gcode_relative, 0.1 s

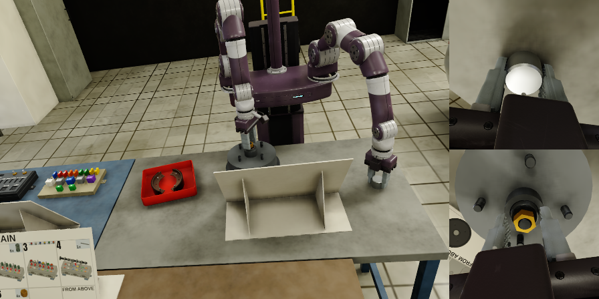R 328 -140 1017, 0 0 -100, -88 48 1, 40. L 456 321 879, 1 -1 -100, -70 -71 0, 42. Base. Camera 1498 -62 1773, -83 -13 -55, -6 99 -15

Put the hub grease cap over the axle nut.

T1 G91 G1 X0.2 Y-0.8 Z4.7
T2 G91 G1 X0.1 Y-0.8 Z4.0 A0.0 B0.0 C0.0 S32.1
